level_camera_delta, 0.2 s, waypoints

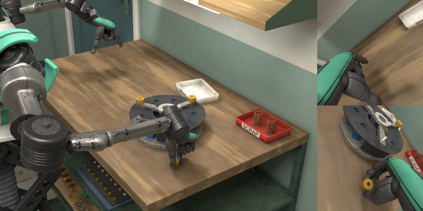R 46 779 1074, -2 100 -1, 22 1 97, 18, tips 14 30 125, 25 64 126, 6 62 125, -10 40 62, -21 39 56. L -194 650 1625, 1 100 0, -83 0 -55, 72, tips 16 13 123, 15 -106 124, 6 -43 74, -10 -40 66, -22 -39 59. Base. Camera 796, 0 48 87, 100 0 0

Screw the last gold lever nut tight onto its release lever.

R500484500500486500485t503517495i497489497m500494498r500500497l500500499 L500500500500500500501t500500500i500500500m500500500r500500500l500500499 B500500500
